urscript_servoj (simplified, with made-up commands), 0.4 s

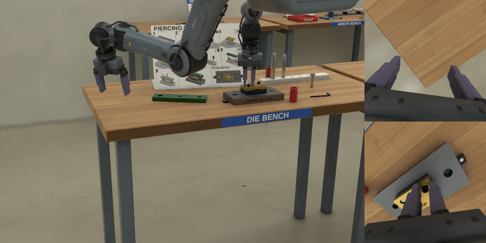R joints 90 32 -132 93 -48 -2 -169, 465 -233 75, 0 0 -100, 66 75 0, 20. L joints 25 -2 14 79 37 -101 71, 559 318 117, 11 -22 -97, -88 -48 1, 94. Torso joints 611. Base. Camera -956 1050 566, 78 -53 -32, -56 -83 -1
right: servoj([1.5656, 0.5595, -2.2985, 1.6178, -0.8367, -0.0354, -2.9429])
right: rq_move(202)
left: servoj([0.4313, -0.0295, 0.2358, 1.3800, 0.6371, -1.7711, 1.2458])
left: rq_move(0)
set_torso([0.611])
set_base([0.000, 0.000, 0.0000])

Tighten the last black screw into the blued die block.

right: servoj([1.5654, 0.5618, -2.2986, 1.6198, -0.8348, -0.0371, -2.9434])
right: rq_move(255)
set_base([0.000, 0.000, 0.0001])
